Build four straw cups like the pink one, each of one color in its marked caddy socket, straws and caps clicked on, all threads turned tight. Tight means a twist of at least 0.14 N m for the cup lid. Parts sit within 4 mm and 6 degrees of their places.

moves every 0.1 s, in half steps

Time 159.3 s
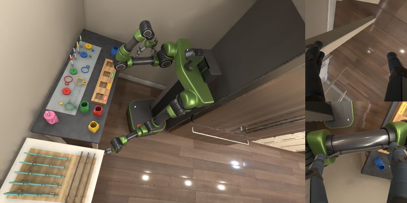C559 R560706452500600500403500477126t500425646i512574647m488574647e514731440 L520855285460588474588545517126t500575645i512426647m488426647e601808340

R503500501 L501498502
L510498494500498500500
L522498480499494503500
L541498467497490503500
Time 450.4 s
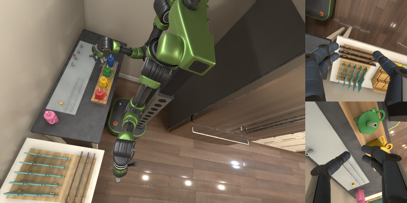C559 R475744439506600494586492450022t500480646i512519647m488519647e563714462 L523715253500600500507500400070t500544646i512457647m488457647e542713335

R426500645503506501500
R428500645503506501500
R428500645503506501500
R428506645504506500500
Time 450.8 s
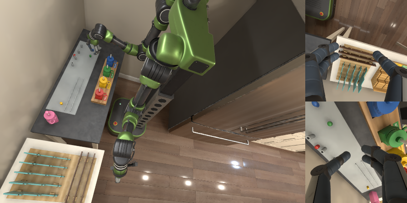C559 R460744467506600495584493446022t500480646i512519647m488519647e555714462 L522715253500600500507500400070t500544646i512457647m488457647e542713335

R431518641504506500500
R443556617
R460596585
R480626547
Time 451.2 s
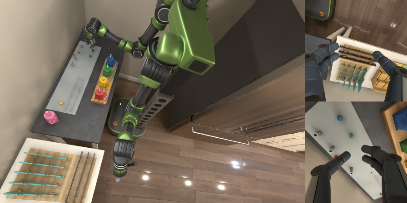C559 R450755487506600496583493444022t500480646i512519647m488519647e546713465 L522715253500600500507500400070t500544646i512457647m488457647e542713335

R495632519
R501616504
R504590499
R501554497
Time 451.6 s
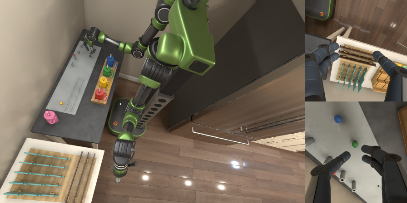C559 R450774488506600497583493444022t500480646i512519647m488519647e546713465 L523715253500600500507500400070t500544646i512457647m488457647e542713335

R502524499
hold
hold
hold
R503516503501502502500
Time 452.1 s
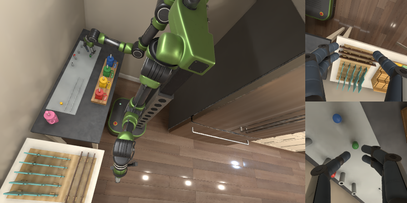C559 R450776488505600497583494444022t500480646i512519647m488519647e546713465 L522715253500600500507500400070t500544646i512457647m488457647e542713335

R504532505
R504546505
R501546504498502501500
R501538502
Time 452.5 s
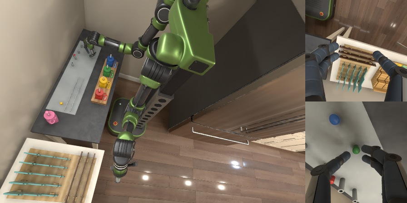C559 R450782488505600497582494443022t500480646i512519647m488519647e546713465 L523715253500600500507500400070t500544646i512457647m488457647e542713335

R503528501
hold
hold
R503500501
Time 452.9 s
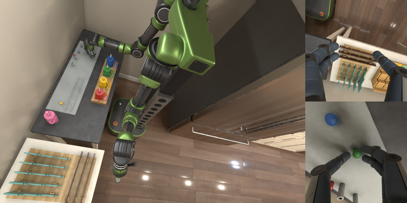C559 R450786488505600496582494443022t500480646i512519647m488519647e545713466 L522715253500600500507500400070t500544646i512457647m488457647e542713335

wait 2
Rt500506500i500494500m500495500
hold
Rt500506500i500494500m500494500
Rt500506500i500494500m500494500
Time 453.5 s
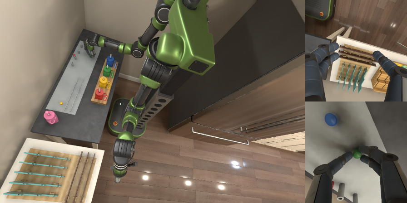C559 R450786489505600496582494443012t500485646i512514647m488515647e545713466 L522715253500600500507500400070t500544646i512457647m488457647e542713335

Rt500506500i500494500m500494500
Rt500502499i500498499m500499499
Rt500505498i500496498m500497498
Rt500508496i500494497m500494497
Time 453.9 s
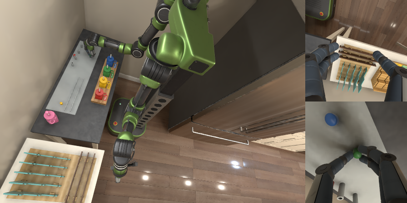C559 R450786488505600496582494443009t500487646i512512647m488513647e545713466 L523715253500600500507500400070t500544646i512457647m488457647e542713335

Rt500509496i500492497m500493497
hold
Ri500492497m500493498
Rt500508497
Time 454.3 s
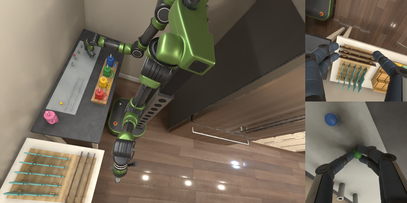C559 R450786488505600496582494443007t500488645i512512647m488512646e545713466 L522715253500600500507500400070t500544646i512457647m488457647e542713335

hold
hold
R502472499
R504440499
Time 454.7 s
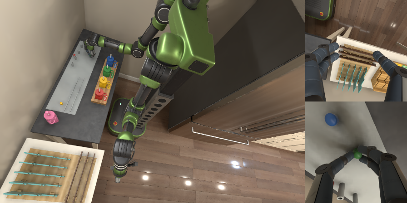C559 R450786488505600496582494443007t500488645i512512647m488512647e546713465 L522715253500600500507500400070t500544646i512457647m488457647e542713335

R510398492
R520372481
R538358459500502500500
R555362439500504500500
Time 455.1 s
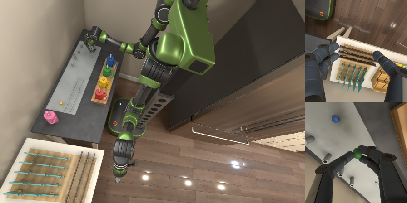C559 R453765485504600496582495443007t500488645i512512647m488512647e550714464 L522715253500600500507500400070t500544646i512457647m488457647e542713335

R574378415500506500500
R589400400499506498500
R601428385499508498500
R607448378499508498500
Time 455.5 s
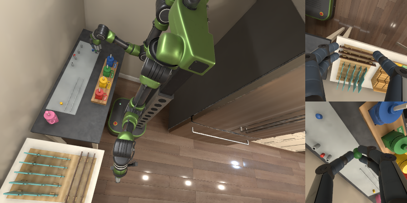C559 R465747471504600497580495440007t500488645i512512647m488512647e562714462 L523715253500600500507500400070t500544646i512457647m488457647e542713335

R607468378499508498500
R603482386499508498500
R585494406
R566498428497504499500
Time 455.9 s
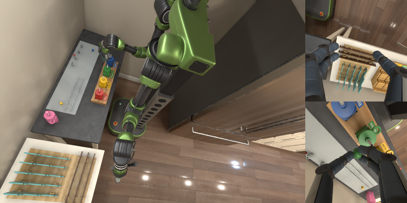C559 R485741448503600497577496436007t500488645i512512647m488512647e573714465 L523715253500600500507500400070t500544646i512457647m488457647e541713335

R538502459
R519502482
hold
hold
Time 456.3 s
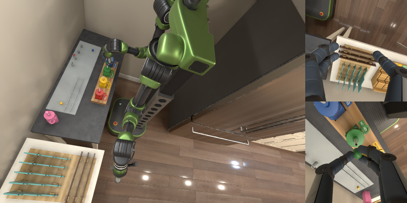C559 R489741442504600496576495436007t500488645i512512647m488512647e574714467 L523715253500600500507500400070t500544646i512457647m488457647e542713335

hold
R507506508499500498500
R513512512
R513520512
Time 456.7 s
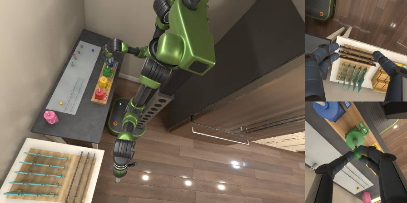C559 R490743443505600496576494435007t500488645i512512647m488512647e575714468 L522715253500600500507500400070t500544646i512457647m488457647e542713335

R508524510
R504526505
R503522503
hold
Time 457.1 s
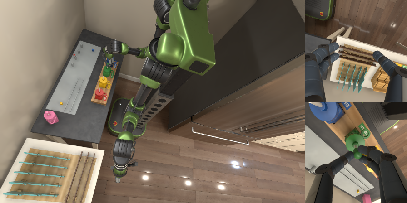C559 R491747444505600496576494435007t500488645i512512647m488512647e578713468 L523715253500600500507500400070t500544646i512457647m488457647e542713335

R503506501
hold
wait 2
Rt500510496i500490496m500490496
R501500502t500518491i500484492m500484493
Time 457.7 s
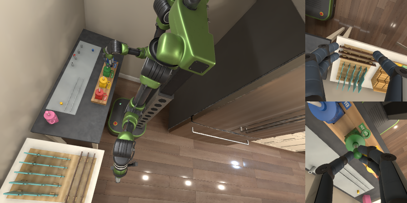C559 R491748444505600496576494436007t500488645i512512647m488512647e578713469 L523715253500600500507500400070t500544646i512457647m488457647e542713335

R501506502t500524487i500479490m500480490
R501514502m500480490
R503520501i500480490
R503522501
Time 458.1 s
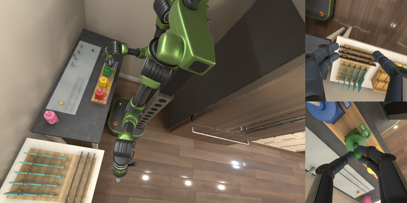C559 R491749444505600496576494436004t500489644i512510646m488511646e578713469 L523715253500600500507500400070t500544646i512457647m488457647e542713335

R503524501
R503530501
R503530501t500524487i500481491m500481491
hold
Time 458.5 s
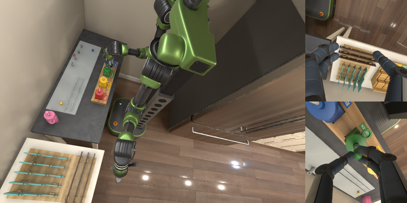C559 R491750444504600496576494436004t500489644i512511645m488511645e579713469 L523715253500600500507500400070t500544646i512457647m488457647e542713336

R503516503
R503502503
R503492501
R503486501
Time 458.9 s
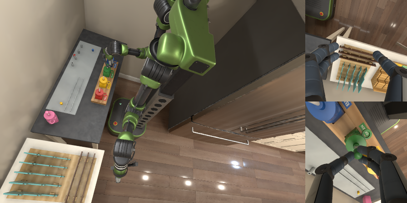C559 R491750444505600496576494436004t500489644i512511646m488511646e578713469 L523715253500600500507500400070t500544646i512457647m488457647e542713335

R503484501
hold
hold
hold
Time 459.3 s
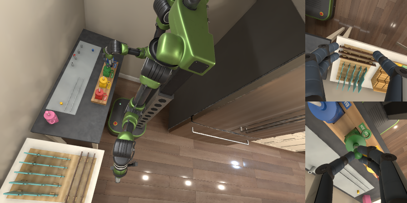C559 R491748444505600496576494436004t500490644i512511646m488511646e578713469 L523715253500600500507500400070t500544646i512457647m488457647e541713335

hold
R501508502
R501516502
R503514501
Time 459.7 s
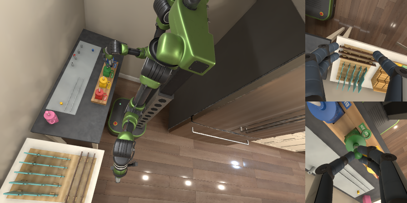C559 R491749444505600496576494436004t500490644i512511646m488511646e578713469 L522715253500600500507500400070t500544646i512457647m488457647e542713335

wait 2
Rt500517492i500484494m500485494
Rt500506497i500495498m500495498
R503500501t500499500i500501500m500501500
Rt500498500i500502500m500502500
R503498501t500498500i500503500m500503500
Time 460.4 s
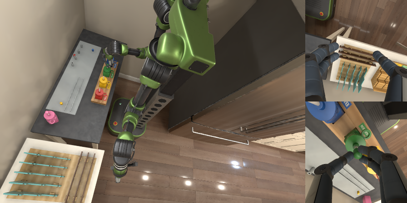C559 R491749444505600496576494435008t500487644i512512646m488513646e578713469 L523715253500600500507500400070t500544646i512457647m488457647e542713335

R501494502t500497500i500504500m500504500
R500474504t500494500i500506500m500506500
R494456513t500495500i500506500
R474454547500502500500t500496501i500503501m500503501
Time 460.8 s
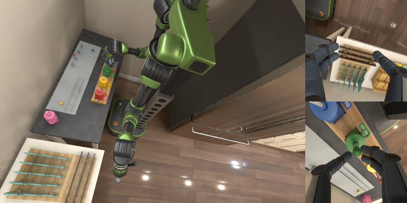C559 R490746445505600496576494436019t500482644i512518646m488518646e577713468 L523715253500600500507500400070t500544646i512457647m488457647e542713335

R450468586
R429484621500504500500
R421496637500504500500
R417508643
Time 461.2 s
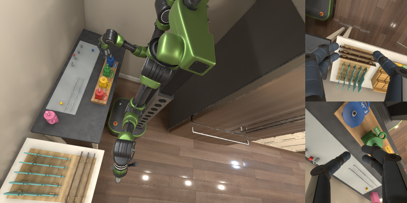C559 R480742462505600495575493434022t500480645i512519647m488519647e570714463 L523715253500600500507500400070t500544646i512457647m488457647e542713335

R417518643502504499500
R418532640503504501500
R419546638503504501500
R426568628
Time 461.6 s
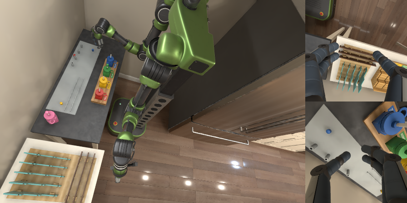C559 R465747487506600495573492433022t500480645i512519647m488519647e556714464 L522715253500600500507500400070t500544646i512457647m488457647e542713335

R434588616501504502500
R450610591
R464620566
R481610538
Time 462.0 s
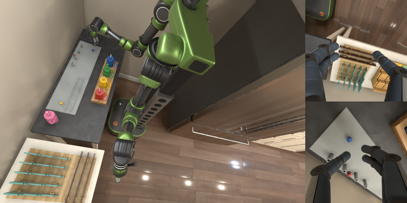C559 R455761503506600495572492431022t500480645i512519647m488519647e546713468 L522715253500600500507500400070t500544646i512457647m488457647e542713335

R492588518
R500552504
R502524499503500501500
R502506499
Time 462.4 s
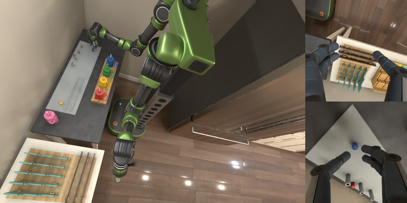C559 R453776507505600495572493431022t500480645i512519647m488519647e544712469 L523715253500600500507500400070t500544646i512457647m488457647e542713335

hold
hold
R501516502
R500530504499500503500
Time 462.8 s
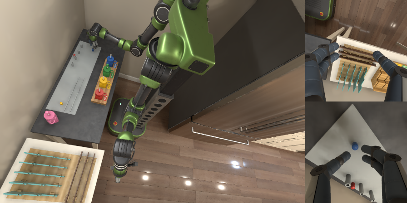C559 R453777507505600496572493431022t500480645i512519647m488519647e544712469 L523715253500600500507500400070t500544646i512457647m488457647e542713335

R500542504
R501544502
R502538499
R502528499
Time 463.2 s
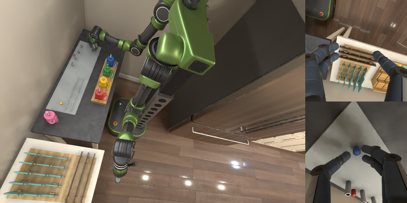C559 R453784507504600495572494431022t500480645i512519647m488519647e543712469 L522715253500600500507500400070t500544646i512457647m488457647e542713335

R503514501
R503506501
hold
hold
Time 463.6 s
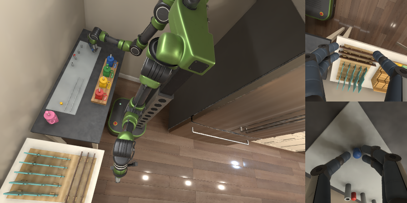C559 R453786507504600495572494431022t500480645i512519647m488519647e543712469 L523715253500600500507500400070t500544646i512457647m488457647e542713335

hold
Rt500505500i500494500m500494500
hold
Rt500505500i500494499m500494499
Rt500505500i500494499m500494499
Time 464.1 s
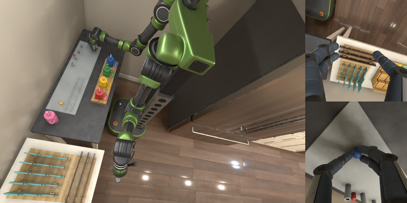C559 R453786507504600495572494431011t500485645i512513647m488513647e543712469 L522715253500600500507500400070t500544646i512457647m488457647e542713335

Rt500505500i500494500m500495500
Rt500499500i500499500m500495500
Rt500503498i500498498m500499499
Rt500507497i500495497m500497498
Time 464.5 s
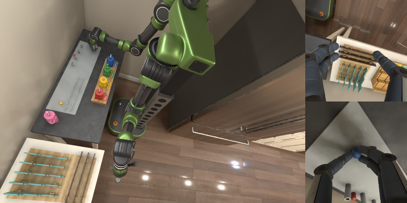C559 R453786507504600495572494431010t500485646i512512647m488511647e543712469 L523715253500600500507500400070t500544646i512457647m488457647e542713335

Rt500509497m500497498
Rt500506498i500496499
hold
Ri500495498
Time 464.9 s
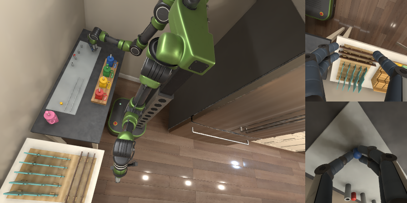C559 R453786507504600495572494431008t500487645i512512647m488512647e543712469 L522715253500600500507500400070t500544646i512457647m488457647e542713335

Rm500495498
hold
hold
R503474501t500506498
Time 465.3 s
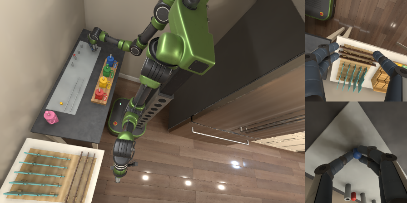C559 R453786507504600495572494431008t500487645i512512646m488512646e543712469 L522715253500600500507500400070t500544646i512457647m488457647e542713335

R502444499
R509404494
R518378486i500494498
R534362471m500495498
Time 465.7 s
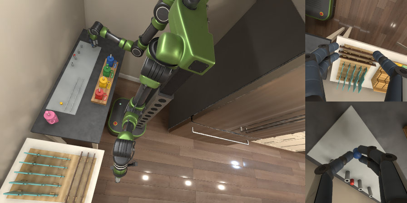C559 R454769506504600496572494431008t500487645i512512646m488512646e546713468 L522715253500600500507500400070t500544646i512457647m488457647e542713335

R551362456500502500500t500508497m500494498
R572376437
R589396421499504498500i500493498
R606422409499504498500
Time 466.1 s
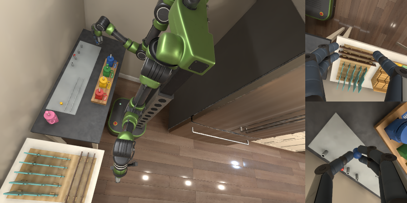C559 R467748494503600496571495430007t500487645i512512647m488512646e556714464 L523715253500600500507500400070t500544646i512457647m488457647e542713335

R614442401499504498500
R615464400499504498500
R609480407
R590492423497504499500
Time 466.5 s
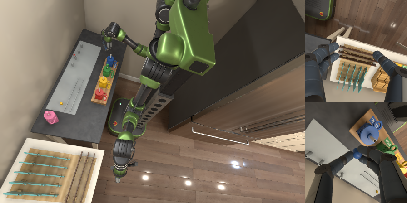C559 R484741479503600497570495429007t500487645i512511647m488512646e575714461 L523715253500600500507500400070t500544646i512457647m488457647e542713335

R568498443
R541500469
hold
R506500498499500498500
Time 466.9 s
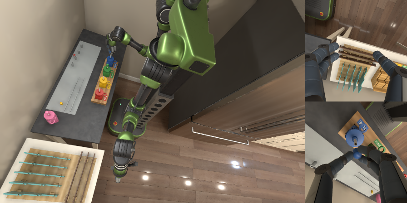C559 R493741471503600496569495428007t500487645i512511647m488512646e585712463 L523715253500600500507500400070t500544646i512457647m488457647e542713335

hold
hold
R507508508
R511516513
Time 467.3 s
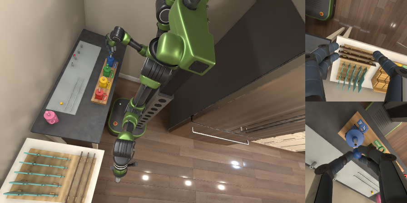C559 R493742471504600495569494428007t500487645i512511647m488512646e585712463 L522715253500600500507500400070t500544646i512457647m488457647e541713335

R513524512
R509526507
R506526504
R501522504
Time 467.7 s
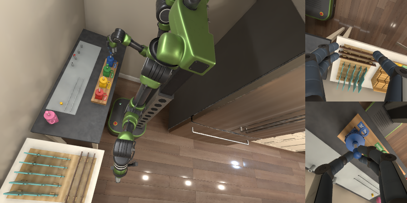C559 R495746472504600495569494428007t500487645i512511647m488512646e588711462 L523715253500600500507500400070t500544646i512457647m488457647e542713335

R501514502
hold
hold
hold
Rt500509496i500491496m500491496
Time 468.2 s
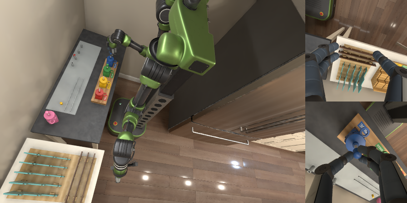C559 R494748473504600495569494428007t500487645i512511647m488512646e588711462 L523715253500600500507500400070t500544646i512457647m488457647e542713335

R501502502t500517492i500485493m500485493
R501508502t500523487i500480490m500481490
R501514502
R503520501t500522488m500482491
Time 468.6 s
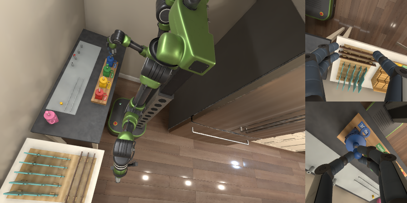C559 R494749473504600495569494428004t500489644i512511646m488510645e588711462 L523715253500600500507500400070t500544646i512457647m488457647e542713335

R503522501t500521489
R503526501
R503532501
R503532501t500522488m500482492
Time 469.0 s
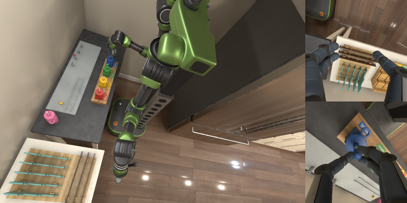C559 R494750472503600496569495428004t500489643i512510645m488510645e589711462 L523715253500600500507500400070t500544646i512457647m488457647e542713336

hold
R503518503
R503502503
R503492501
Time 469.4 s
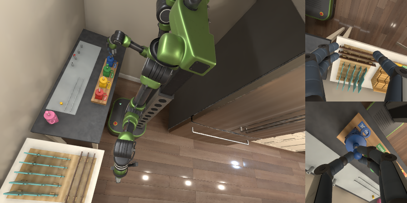C559 R494750473504600495569494428004t500489643i512510645m488510645e589711462 L523715253500600500507500400070t500544646i512457647m488457647e542713336

R501486502
R503486501
R503488501
hold
